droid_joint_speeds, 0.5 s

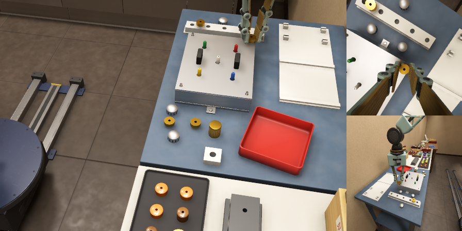R joints -10 62 70 0 48 78, 988 176 80, 0 0 -100, 93 38 0, 25. Torso joints 227. Camera 916 -806 782, -10 66 -74, 99 17 1

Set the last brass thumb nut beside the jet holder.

[0.00, 0.00, 0.00, 0.00, 0.00, -1.53, 0.92, 0.000]
